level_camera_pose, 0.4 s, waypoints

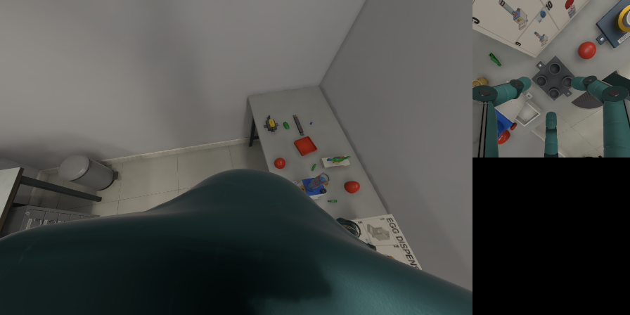R 406 776 12, 12 99 3, -89 12 -44, 68, tips 0 -42 152, 37 21 153, -36 21 152. Base. Camera 962, 0 91 42, 100 0 0
R602694253512599503411512456068t500500500i500500500m500500500 B500500500

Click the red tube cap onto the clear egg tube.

R602726226500600500400500495068
